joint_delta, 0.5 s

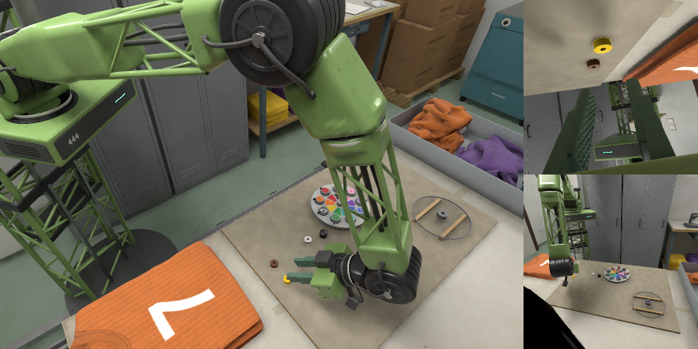R joints 13 71 84 0 77 0, 754 -163 70, -77 19 -61, -23 -97 0, 33. Torso joints 849. Base. Camera 779 -555 741, -18 71 -68, 97 24 -1

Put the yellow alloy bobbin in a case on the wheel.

R500461571500352500500 B500500500
